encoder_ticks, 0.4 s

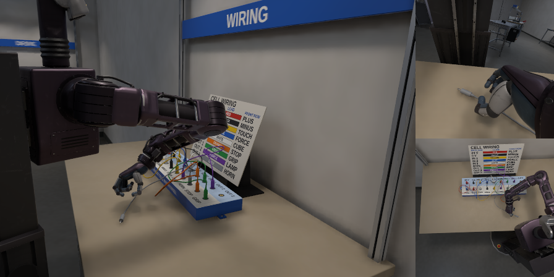R joints 81 18 -119 108 -56 62 122, 227 -15 53, -34 -38 -86, -76 65 1, 12, tips 14 22 91, 14 56 92, 6 37 62, -9 34 56, -18 33 50. Torso joints 695. Base. Camera -251 -798 481, 71 66 -25, 69 -73 3
2974,2248,692,3272,1412,2759,3436,12,14,22,91,14,56,92,6,37,62,-9,34,56,-18,33,50,695,0,0,2048

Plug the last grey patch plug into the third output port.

2966,2240,686,3259,1408,2760,3433,12,14,22,91,14,56,92,6,37,62,-9,34,56,-17,33,49,695,0,0,2048
